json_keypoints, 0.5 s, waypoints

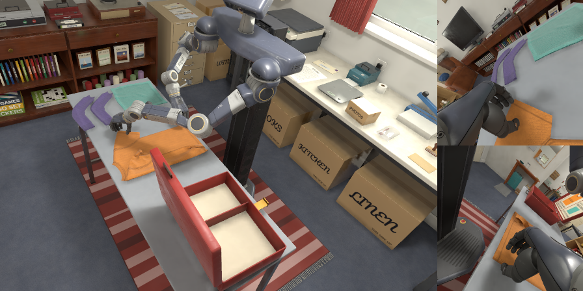R 223 -153 41, 0 5 -100, 0 100 5, 30, tips 15 24 124, 21 69 125, 4 69 125, -12 70 121, -27 72 109. L 524 -214 41, 1 -5 -100, -34 94 -5, 34, tips 15 -23 124, 21 -71 125, 4 -71 125, -13 -72 122, -28 -74 109. Base. Camera 932 960 1120, -49 -54 -68, -81 56 13
{"right": {"points": [222.9, -159.7, 161.3, 222.9, -178.1, 40.1, 223.1, -128.5, 42.8], "thumb": [15.0, 24.3, 124.2], "index": [20.9, 69.1, 125.2], "middle": [4.1, 68.9, 125.1], "ring": [-12.2, 70.1, 121.2], "little": [-27.4, 72.1, 109.5]}, "left": {"points": [522.6, -208.2, 161.1, 515.2, -188.6, 39.9, 533.5, -238.8, 42.5], "thumb": [14.5, -22.7, 124.0], "index": [21.1, -71.4, 125.4], "middle": [4.0, -71.1, 125.4], "ring": [-12.7, -71.8, 121.6], "little": [-28.0, -73.7, 109.5]}, "base": [0.0, 0.0, 0.000]}

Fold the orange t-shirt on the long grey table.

{"right": {"points": [221.2, -155.4, 157.5, 221.3, -173.3, 36.3, 221.0, -124.1, 39.0], "thumb": [15.1, 24.1, 124.2], "middle": [4.0, 68.9, 125.1], "little": [-27.3, 72.8, 109.5]}, "left": {"points": [522.9, -220.5, 155.6, 515.8, -201.1, 34.4, 534.0, -251.1, 37.1], "thumb": [14.8, -23.2, 124.0], "index": [21.0, -71.4, 125.4], "middle": [4.1, -71.1, 125.3], "little": [-27.9, -73.9, 109.5]}, "base": [-0.2, 0.1, 0.000]}
